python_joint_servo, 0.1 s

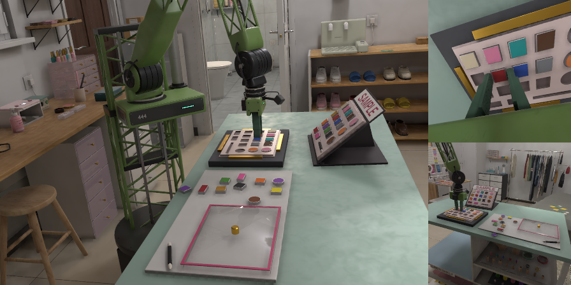R joints -16 38 123 1 19 -36, 692 180 28, 0 1 -100, 78 -63 0, 30. Torso joints 648. Base. Camera 1817 -479 495, -86 38 -34, 43 90 -10
arm.servo_j([-0.275, 0.670, 2.144, 0.017, 0.327, -0.630])
arm.gripper.move(0.030)
torso.move(0.648)
base.move(0.000, 0.000, 0.000)

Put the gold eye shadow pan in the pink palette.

arm.servo_j([-0.271, 0.656, 2.136, 0.018, 0.350, -0.635])
